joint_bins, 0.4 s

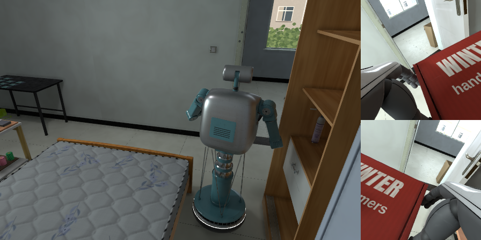R joints 16 20 -18 139 20 -95 42, 417 -133 231, 1 34 -94, 100 -2 0, 76, tips 11 3 125, 17 93 125, 4 95 126. L joints 29 33 -39 140 18 -96 68, 409 114 230, 3 -30 -95, -99 -10 0, 77, tips 11 -3 124, 18 -93 126, 4 -95 125. Torso joints 283. Base. Camera -1507 -413 1118, 79 43 -44, 48 -88 1

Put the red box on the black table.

128 128 128 128 128 128 128 216 128 128 128 128 128 128 128 128 128 128 128 128 128 128 128 128 215 128 128 128 128 128 128 128 128 128 128 129 128 174
